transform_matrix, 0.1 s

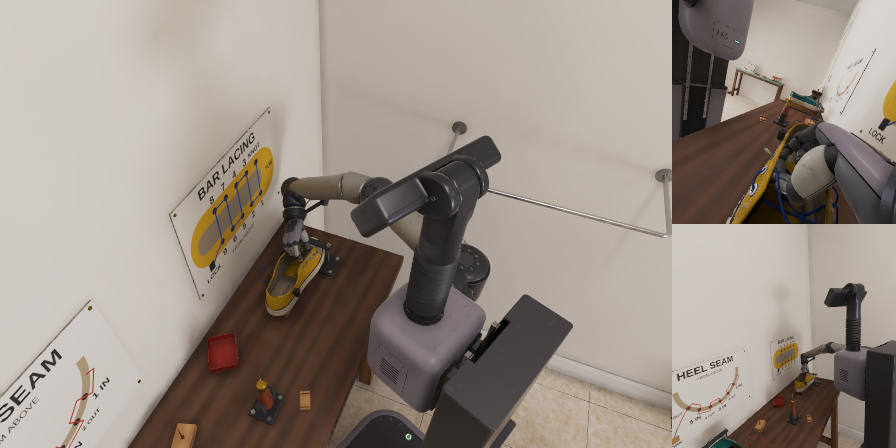R 462 -91 100, -60 5 -80, -31 91 29, 0, tips 14 32 90, 16 43 92, 6 37 53, -8 36 48. Base. Camera -161 426 1098, 48 -49 -73, -71 -71 0
matrix: -0.735 -0.311 -0.602 0.462 -0.421 0.906 0.046 -0.091 0.532 0.287 -0.797 0.100; gripper: 0.000; thumb: 0.014 0.032 0.090; index: 0.016 0.043 0.092; middle: 0.006 0.037 0.053; ring: -0.008 0.036 0.048
base: 0.000 0.000 0.000

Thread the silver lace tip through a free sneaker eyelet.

matrix: -0.757 -0.313 -0.573 0.463 -0.421 0.905 0.061 -0.091 0.499 0.288 -0.817 0.100; thumb: 0.017 0.046 0.081; index: 0.019 0.030 0.082; middle: 0.006 0.037 0.054
